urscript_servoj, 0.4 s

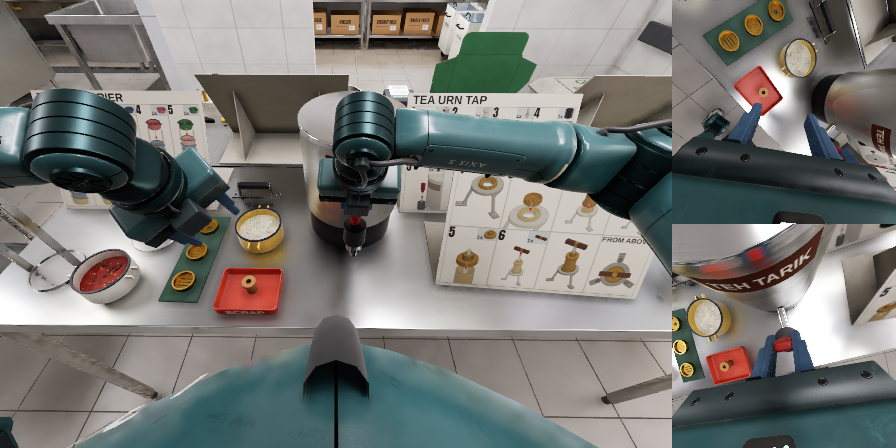R joints 83 22 -84 110 -118 96 89, 456 -35 215, 39 -3 -92, -7 -100 0, 21. L joints 102 59 -95 138 73 -81 -57, 389 183 251, 42 -5 -90, 60 -73 32, 60. Torso joints 415. Base. Head 0 48. Camera 107 0 561, 67 0 -74, 0 -100 0
servoj([1.4534, 0.3821, -1.4586, 1.9222, -2.0568, 1.6768, 1.5543]) # right
rq_move(206) # right
servoj([1.7736, 1.0292, -1.6638, 2.4097, 1.2792, -1.4159, -0.9898]) # left
rq_move(116) # left
set_torso([0.415])
set_base([0.000, 0.000, 0.0000])
set_head([0.0004, 0.8384])

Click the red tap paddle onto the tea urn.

servoj([1.4600, 0.3817, -1.4503, 1.9216, -2.0416, 1.6846, 1.5507]) # right
rq_move(233) # right
servoj([1.7757, 1.0293, -1.6622, 2.4100, 1.2818, -1.4173, -0.9900]) # left
set_head([0.0007, 0.8366])
